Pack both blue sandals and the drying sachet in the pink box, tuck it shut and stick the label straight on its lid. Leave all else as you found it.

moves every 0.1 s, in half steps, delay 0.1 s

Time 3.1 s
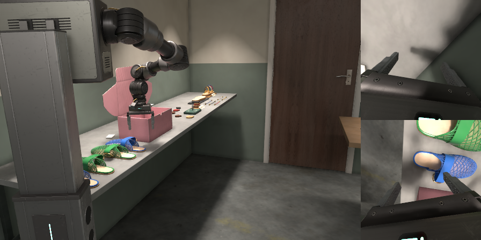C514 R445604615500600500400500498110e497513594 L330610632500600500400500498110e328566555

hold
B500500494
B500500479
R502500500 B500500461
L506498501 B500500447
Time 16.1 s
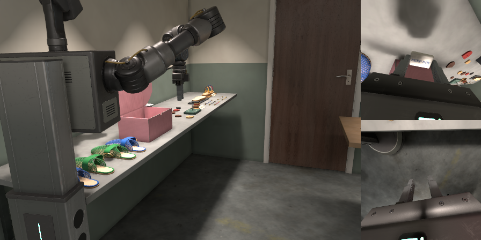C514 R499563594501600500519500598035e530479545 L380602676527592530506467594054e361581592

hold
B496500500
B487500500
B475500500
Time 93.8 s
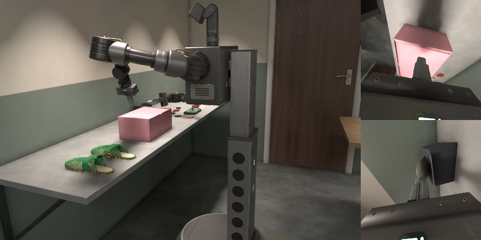C514 R438600822405514528513599496000e551553777 L430579646515593534408501538000e418501562

R552422411493502483500
R551424399493502481500
R542430391493500481500
R528444384493500481500
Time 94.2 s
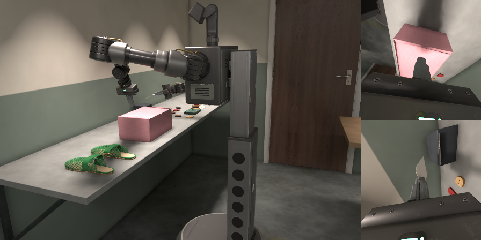C514 R448585804408526530524597490000e570537781 L430579646515593534408501538000e418501562

R515458375492500479500
R501470367490500480500
R491482363490498480500
R483490364490498480500e427486506
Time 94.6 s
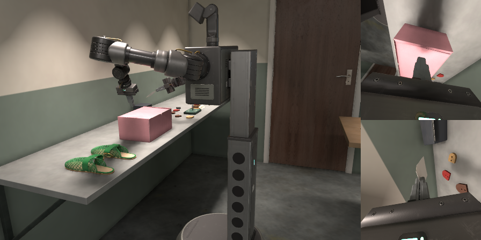C514 R451577779413540528537592485000e570533781 L430579646515593534408501538000e418501562

R481492364491498482500e402478504
R481492364491498482500e370468496
R484492367492500479500e333454482
R482490368492500479500e302426461
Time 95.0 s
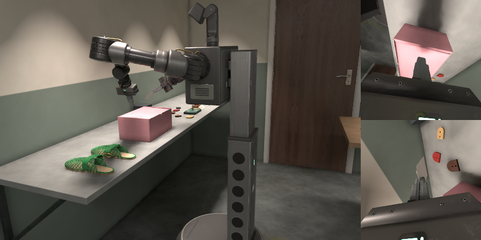C514 R448575752418553524549585480000e546527781 L430579646515593534408501538000e418501562

R480486369493500481500e290390430
R482490368492502479500e293352391
R484488367494502479500e314326352
R486488369494502479500e351324323
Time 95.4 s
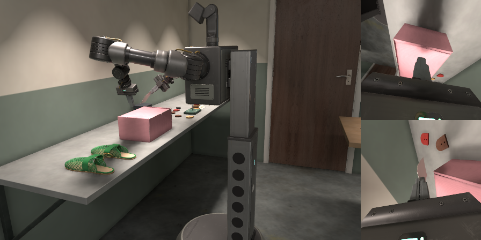C514 R445573725426564520559577476000e507501762 L430579646515593534408501538000e418501562

R488488368494504479500e387362324
R491490376495502481500e421414350
R491492384493500481500
R491494409494500485500
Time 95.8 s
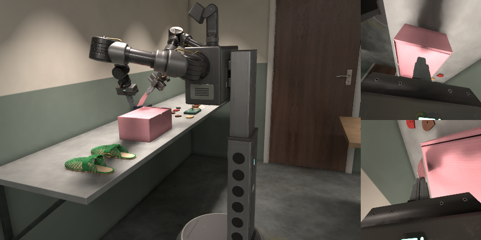C514 R443571699435574518569567472000e489480731 L430579646515593534408501538000e418501562

R493496431495500489500
R498498461
R500498484
hold
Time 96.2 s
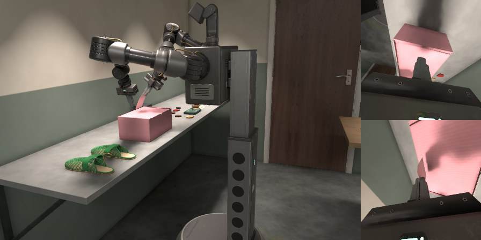C514 R442570686440578516573562470000e485478722 L430579646515593534408501538000e418501562

hold
hold
hold
R504516491499500498500
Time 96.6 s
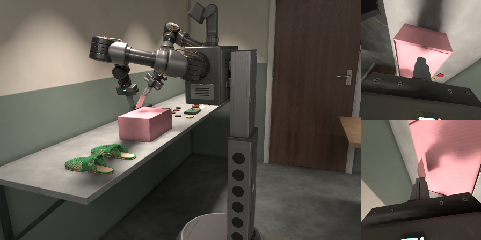C514 R442570687440578516573562470000e485478723 L430579646515593534408501538000e418501562

R509532481e483506467
R516544481499498498500e482502457
R519544486499498498500e482508466
R522544490499500496500
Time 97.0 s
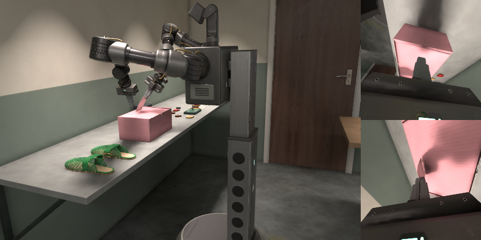C514 R444577684441579515574561471000e482480716 L430579646515593534408501538000e418501562

R523542492496500495500
R521542492496500493500
R517540493496500493500
R511536495498500492500
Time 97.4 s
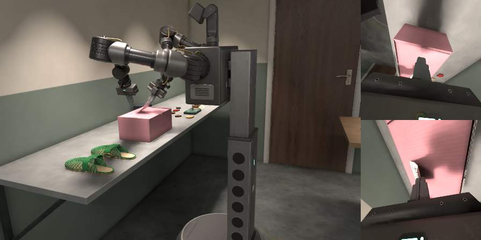C514 R448585682443581514576558470000e479485714 L430579646515593534408501538000e418501562

R508532498498500492500e491536513
R504526499498500494500e493532519
R502518501499500496500
hold
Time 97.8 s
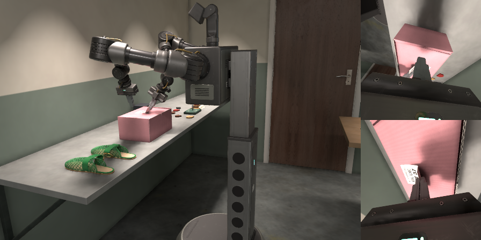C514 R449592681448584512578554469000e477492717 L430579646515593534408501538000e418501562

R502502499500500500512
hold
hold
hold
